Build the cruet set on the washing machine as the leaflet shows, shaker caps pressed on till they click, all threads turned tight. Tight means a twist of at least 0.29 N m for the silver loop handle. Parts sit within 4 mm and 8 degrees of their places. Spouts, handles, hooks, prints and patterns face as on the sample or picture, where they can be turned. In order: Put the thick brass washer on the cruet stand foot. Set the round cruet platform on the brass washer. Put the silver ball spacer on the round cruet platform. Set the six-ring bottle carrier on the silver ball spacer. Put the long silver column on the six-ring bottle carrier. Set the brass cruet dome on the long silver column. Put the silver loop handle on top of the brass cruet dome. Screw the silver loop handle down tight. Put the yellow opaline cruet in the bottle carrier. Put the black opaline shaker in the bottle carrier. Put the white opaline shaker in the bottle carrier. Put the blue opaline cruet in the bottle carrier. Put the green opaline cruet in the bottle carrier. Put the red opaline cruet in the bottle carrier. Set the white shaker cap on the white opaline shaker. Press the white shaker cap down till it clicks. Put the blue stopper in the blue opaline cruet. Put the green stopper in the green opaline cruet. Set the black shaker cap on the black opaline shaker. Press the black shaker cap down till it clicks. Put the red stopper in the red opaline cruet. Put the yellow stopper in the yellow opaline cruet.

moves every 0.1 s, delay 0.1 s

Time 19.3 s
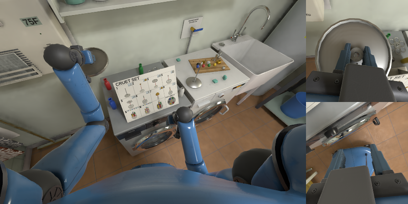C555 R530671327493597525599504510057e554653245 L420586374487558580598499517029e434628302

B505473506
B507468507
B508464509
B509460510
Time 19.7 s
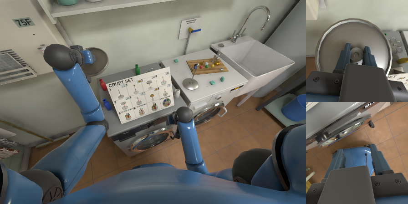C556 R529671327493597525599505510057e550653244 L420586374486558580598500517029e430628301

B510455511
B511451512
B511447514
B512444514
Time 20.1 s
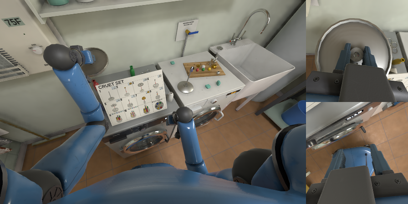C556 R529671327493597525599505510057e551653244 L420586374486558580598499517029e431628301

B513440515
B514437516
B515435517
B515433517
